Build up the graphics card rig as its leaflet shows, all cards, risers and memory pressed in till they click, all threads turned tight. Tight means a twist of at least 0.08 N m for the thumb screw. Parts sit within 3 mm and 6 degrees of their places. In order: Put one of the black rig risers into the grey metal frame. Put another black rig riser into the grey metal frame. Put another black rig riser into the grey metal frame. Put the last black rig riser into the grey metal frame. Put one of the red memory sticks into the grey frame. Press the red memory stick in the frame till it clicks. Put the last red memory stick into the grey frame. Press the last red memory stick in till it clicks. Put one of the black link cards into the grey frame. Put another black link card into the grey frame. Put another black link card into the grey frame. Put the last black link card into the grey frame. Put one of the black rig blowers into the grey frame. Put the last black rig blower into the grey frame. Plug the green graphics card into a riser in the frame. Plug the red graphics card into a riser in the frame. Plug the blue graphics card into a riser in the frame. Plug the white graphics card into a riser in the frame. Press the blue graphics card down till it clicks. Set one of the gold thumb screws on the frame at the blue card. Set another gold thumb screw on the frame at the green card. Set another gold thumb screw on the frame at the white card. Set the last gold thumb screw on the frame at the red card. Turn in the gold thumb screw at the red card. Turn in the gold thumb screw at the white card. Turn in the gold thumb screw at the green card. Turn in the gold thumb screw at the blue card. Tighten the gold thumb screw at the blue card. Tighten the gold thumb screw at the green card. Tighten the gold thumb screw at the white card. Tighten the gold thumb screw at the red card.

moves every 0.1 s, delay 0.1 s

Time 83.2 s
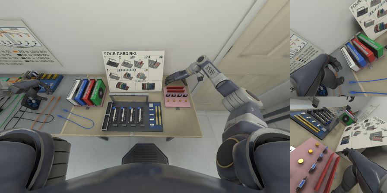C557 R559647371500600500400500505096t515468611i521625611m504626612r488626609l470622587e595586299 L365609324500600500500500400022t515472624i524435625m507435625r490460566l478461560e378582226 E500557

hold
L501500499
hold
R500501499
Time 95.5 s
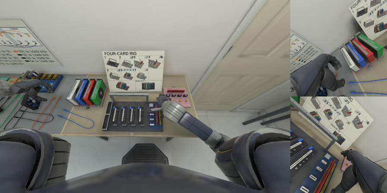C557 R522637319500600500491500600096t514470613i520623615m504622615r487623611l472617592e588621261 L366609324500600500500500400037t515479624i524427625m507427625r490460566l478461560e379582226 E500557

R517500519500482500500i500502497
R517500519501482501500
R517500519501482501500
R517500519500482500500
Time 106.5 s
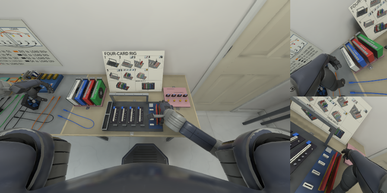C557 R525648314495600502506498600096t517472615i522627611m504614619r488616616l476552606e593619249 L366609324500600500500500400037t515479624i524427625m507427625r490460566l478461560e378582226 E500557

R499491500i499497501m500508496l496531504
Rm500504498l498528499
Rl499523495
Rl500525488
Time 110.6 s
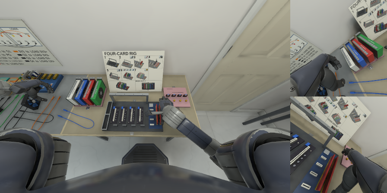C557 R524643314500600500505500600096t515468611i521625611m504625613r488626609l471620590e585624251 L366609324500600500500500400037t515479624i524427625m507427625r490460566l478461560e378582226 E500557

Rt499517510i496483510m502432468r502422472l507428502
Rt500514507m502457463r503441454l507429469
Ri499494503r502477461l505457458
Rt500503501m501496490r501495483l502488470
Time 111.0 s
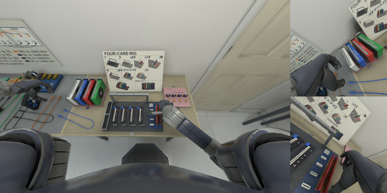C557 R524643314500600500505500600079t515484622i516608623m505549587r489545587l477550593e585624251 L366609324500600500500500400037t515479624i524427625m507427625r490460566l478461560e378582226 E500557

Rm500498494r500499496l500500488
R502500501t499504501i499495501r501499496l501500494
R506498509t500512502i500488502
R510495519t500516501i500489501r500500497
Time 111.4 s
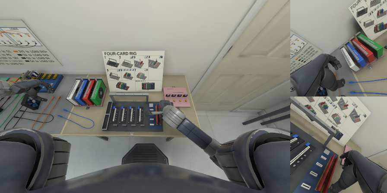C557 R525643315500600500505500600072t515488623i515605624m506544575r490540569l478539561e585624251 L366609324500600500500500400037t515479624i524427625m507427625r490460566l478461560e379582226 E500557

R514493529500499500500t500514500i500486500
R517492537t500510500i500488500
R519491540500499500500t500513500i500487500
R520491540500498500500t500515500i500487500
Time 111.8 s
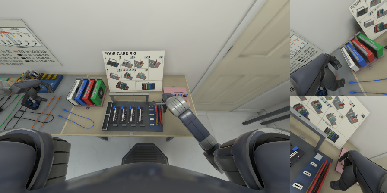C557 R530640327501600500504500600046t515505624i515588625m506544574r490540567l479539560e579626253 L366609324500600500500500400037t515479624i524427625m507427625r490460566l478461560e378582226 E500557

R520490540i500488500
R519492538t500510500i500488500e518484529
R516503532501499501500t500508500i500489500
R513513526t500508500i500490500
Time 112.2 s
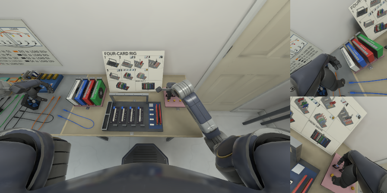C557 R538637345501600499502501600023t515520624i515573625m506543574r490540567l479539560e584621267 L366609324500600500500500400037t515479624i524427625m507427625r490460566l478461560e378582226 E500557

R508519515t500509500i500495500
R504519505t500504500i500496500
R502512500t500504500
Rt501506498i501491498m500500499r500500499
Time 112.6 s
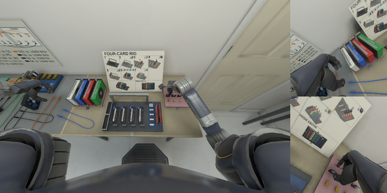C557 R542644353500600499501501600010t515530625i516564625m506543574r490540567l479539560e584621267 L366610324500600500500500400037t515479624i524427625m507427625r490460566l478461560e379582226 E500557

Rt500502500i500499500m500501500
R501500499m500500501
Rt499498501m500500501
hold
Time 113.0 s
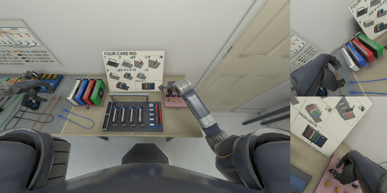C557 R542645353500600499501501600005t515532624i516561625m506544574r490540566l479539559e584621266 L366610324500600500500500400037t515479624i524427625m507427625r490460566l478461560e379582226 E500557

hold
R502500499
hold
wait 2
R501506500501500500500
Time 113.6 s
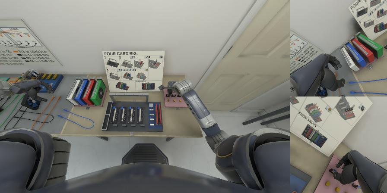C557 R542645353500600499501501600007t515531625i516562625m506544575r490540566l479539559e584621266 L366610324500600500500500400037t515479624i524427625m507427625r490460566l478461560e378582226 E500557

R501512500
R501513499
R501511499e500501496
R501506499
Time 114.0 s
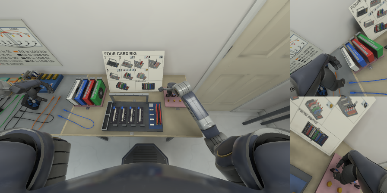C557 R542649353500600500501500600007t515531625i516562625m506544575r490540566l479539559e583623264 L366610324500600500500500400037t515479624i524427625m507427625r490460566l478461560e379582226 E500557

hold
hold
Rt500505500i500496500
Rt500506500i500495500
Rt500506500
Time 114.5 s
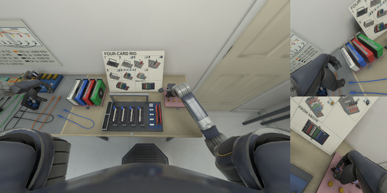C557 R542651353500600500501500600006t515532625i516561626m506544575r490540566l479539559e583623263 L366610324500600500500500400037t515479624i524427625m507427625r490460566l478461560e379582226 E500557

Rt500506500i501495500
Rt500505500i501495500
Rt500503499i500497499m500500499
Rt501508496i501492496m500500497r500500498l500501499
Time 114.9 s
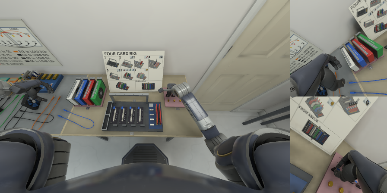C557 R542651353500600500501500600000t515538625i516557626m506544575r490540566l479539559e583623263 L366610324500600500500500400037t515479624i524427625m507427625r490460566l478461560e379582226 E500557

Rt501514494i502487494r500500497l500500497
Rt502515494i503486494m500500497l501500497
R501495499i502487495m500500497r500500497l501500497
R500489499t502513495m500500497r500500497l501501497
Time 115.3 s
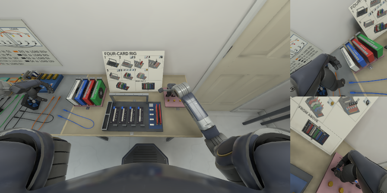C557 R542651353500600500501500600000t515539624i516556625m506544572r490540563l479539557e583623263 L366610324500600500500500400037t515479624i524427625m507427625r490460566l478461560e378582226 E500557

R497481496m500500497
R492476490m500500497r500500497l500500498
R481479481m500500497l500500498
R472484474
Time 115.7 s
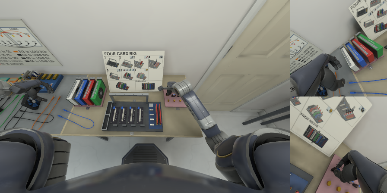C557 R540643351500600500501500600000t515539624i516556625m506544568r490540560l479540554e584622266 L366610324500600500500500400037t515479624i524427625m507427625r490460566l478461560e378582226 E500557

R467488468m500500497r500501498l500501498e490504504
R465490466e489503506
R464491466
R465493467m500501498r500501499l500501499
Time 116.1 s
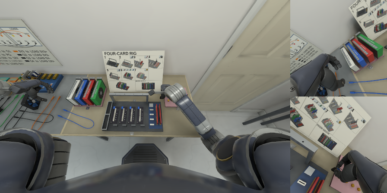C557 R526637338500600501501499600000t515539624i516556625m506544565r490541558l479540552e579623267 L366609324500600500500500400037t515479624i524427625m507427625r490460566l478461560e379582226 E500557

R469502470
R475512475
R485519484m500500499r499501499e493505489
R493521492e498504487
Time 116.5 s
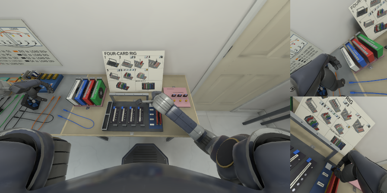C557 R512638326500600501501499600000t515539624i516556625m506545563r490541557l478541551e572626267 L366609324500600500500500400037t515479624i524427625m507427625r490460566l478461560e379582226 E500557

R499514498e499502490
R501505499
hold
hold
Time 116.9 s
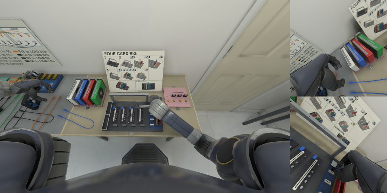C557 R510644324500600500501500600000t515539624i516556625m506545563r490542556l478541551e572627262 L366609324500600500500500400037t515479624i524427625m507427625r490460566l478461560e379582226 E500557

R501503499502502500500
R501505498503504501500
R501504498
R501503498
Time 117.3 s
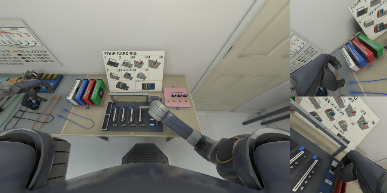C557 R510646324500600503504497600000t515539624i516556625m506545563r490542556l478541551e572628260 L366609324500600500500500400037t515479624i524427625m507427625r490460566l478461560e379582226 E500557

R501503499501500500500
R501503499
R501502499
R501502499
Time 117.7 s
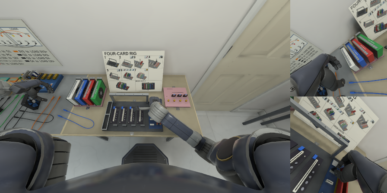C557 R510647324499600504504496600000t515539624i516556625m506545563r490542556l478541551e572628259 L366609324500600500500500400037t515479624i524427625m507427625r490460566l478461560e379582226 E500557

R501502499
hold
hold
R501505499
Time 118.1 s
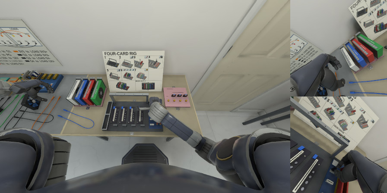C557 R510647324499600504505496600000t515539624i516556625m506545563r490542556l478541551e573628259 L366609324500600500500500400037t515479624i524427625m507427625r490460566l478461560e379582226 E500557

R501508499
R501507499
R501505499
R501504499
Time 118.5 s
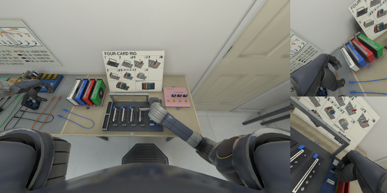C557 R510649324499600504505496600000t515539624i516556625m506545563r490542556l478541551e573628259 L366610324500600500500500400037t515479624i524427625m507427625r490460566l478461560e379582226 E500557

hold
R501501499
R501499499
hold
hold
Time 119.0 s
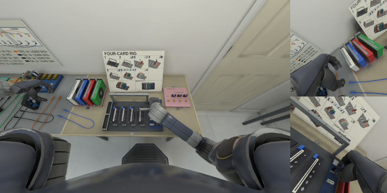C557 R510649324499600504505496600000t515539624i516556625m506545563r490542556l478541551e573628259 L366610324500600500500500400037t515479624i524427625m507427625r490460566l478461560e379582226 E500557

hold
R500499499t501506498i501493498
R500498499t499500500i500499500
Rt500499500i500501500
